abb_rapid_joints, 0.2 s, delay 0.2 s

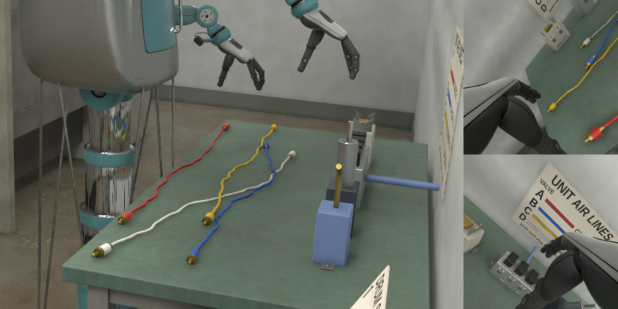R joints 100 -1 -118 83 62 -62 99, 507 48 280, 0 0 -100, 100 0 0, 96, tips 15 -12 123, 21 106 124, 4 106 125. L joints -45 17 39 125 43 -52 -22, 205 471 137, 2 14 -99, -100 -3 -3, 96, tips 15 12 123, 21 -106 124, 4 -106 125. Torso joints 518. Base. Camera 703 -1625 567, -23 93 -29, 97 25 6
T_ROB_R: MoveAbsJ [100.5,-1.2,-118.3,83.3,62.3,-62.4,98.5], vmax, fine, tool0;
T_ROB_R: g_MoveTo 96.0;
T_ROB_R: Set_thumb [15.0,-12.0,123.1];
T_ROB_R: Set_index [21.2,105.6,124.3];
T_ROB_R: Set_middle [4.0,106.3,125.3];
T_ROB_L: MoveAbsJ [-45.1,17.2,39.0,124.5,43.3,-52.2,-21.6], vmax, fine, tool0;
T_ROB_L: g_MoveTo 96.0;
T_ROB_L: Set_thumb [15.1,12.0,123.1];
T_ROB_L: Set_index [21.2,-105.7,124.2];
T_ROB_L: Set_middle [4.1,-106.2,125.3];
Set_torso [517.6];
Set_base [0.0,0.0,0.0];

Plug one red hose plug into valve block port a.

T_ROB_L: MoveAbsJ [-43.3,10.1,40.2,125.4,44.8,-54.2,-29.8], vmax, fine, tool0;
Set_base [-0.1,0.0,0.0];
